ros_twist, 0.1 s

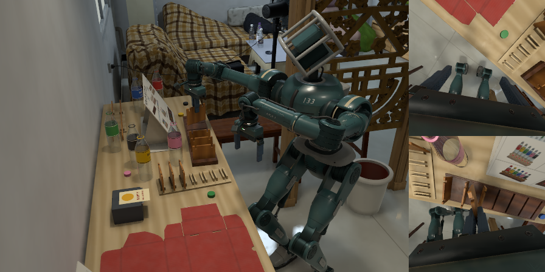R 347 -401 216, 1 1 -100, -3 -100 -1, 5. L 413 25 206, 0 0 -100, 0 -100 0, 110. Base. Camera 1281 943 971, -51 -71 -48, -80 60 -4

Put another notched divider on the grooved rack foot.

right_twist: {linear: {x: -0.114, y: -0.146, z: -0.152}, angular: {x: 0.01, y: 0.01, z: -0.96}}
right_gripper: {position: 0.000}
left_twist: {linear: {x: 0.000, y: 0.000, z: 0.000}, angular: {x: 0.00, y: 0.00, z: 0.00}}
left_gripper: {position: 0.110}
cmd_vel: {linear: {x: 0.000, y: 0.000}, angular: {z: 0.00}}
